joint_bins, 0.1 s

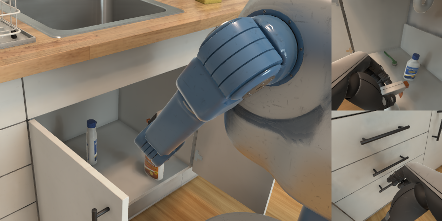R joints -55 32 34 124 48 -32 57, 400 -551 352, 46 49 -74, 67 -74 -8, 136, tips 21 -16 175, 30 149 177, 6 149 178, -18 150 173, -40 147 146. L joints 35 -9 -79 70 -13 -109 162, 650 -169 257, 58 -9 -81, -15 -99 0, 19, tips 22 -45 177, 30 -85 179, 6 -85 178, -18 -84 172, -39 -81 155. Torso joints 134. Camera -255 795 1105, 58 -65 -50, -71 -70 8

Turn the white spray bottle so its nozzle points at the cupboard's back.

128 128 128 128 128 128 128 255 128 128 128 128 128 128 128 128 128 128 128 128 128 128 128 128 128 128 128 128 128 128 38 128 128 128 128 128 128 128 128 128 128 127 128 128 127 128 128
